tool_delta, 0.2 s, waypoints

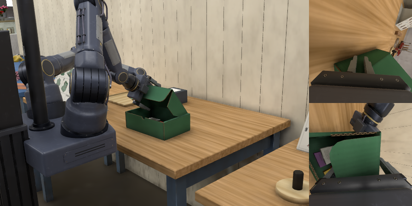R -26 383 1498, 60 58 54, 42 -81 40, 110. L 13 481 1582, 48 70 -52, 48 -71 -52, 21. Base. Camera 531, -1 27 96, 100 4 0

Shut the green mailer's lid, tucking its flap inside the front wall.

R501502481493500501500 L499500501500500500499 B500500500
